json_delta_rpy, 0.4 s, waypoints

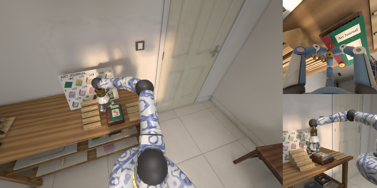R 609 -53 900, 0 -1 -100, -99 -15 0, 16, tips 0 -17 132, 14 8 131, -14 7 132. Base. Camera 2 98 1602, 55 -46 -70, -65 -76 0

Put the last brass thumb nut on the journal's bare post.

{"arm": {"position": {"x": 2.2, "y": -4.7, "z": -6.6}, "rotation": {"roll": 0.0, "pitch": -0.1, "yaw": -0.2}, "grip": 0.01, "thumb": {"thumb_x": 0.0, "thumb_y": 3.0, "thumb_z": -1.0}, "index": {"index_x": -5.4, "index_y": -2.4, "index_z": -3.1}, "middle": {"middle_x": 6.0, "middle_y": -3.0, "middle_z": -5.0}}, "base": {"forward": 0.0, "left": 0.1, "turn_left": 0.0}}
